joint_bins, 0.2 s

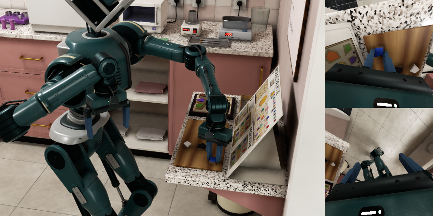R joints 128 89 -94 134 -64 114 -96, 255 -341 228, -1 0 -100, -55 -83 0, 110. L joints 90 -6 -103 56 96 -79 -40, 518 -70 26, 1 0 -100, -98 20 -1, 25. Torso joints 381. Base. Camera 837 -1337 896, -33 82 -46, 93 38 0

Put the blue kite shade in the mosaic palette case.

128 128 128 128 128 128 128 255 129 128 130 127 130 125 126 35 128 128 128 128
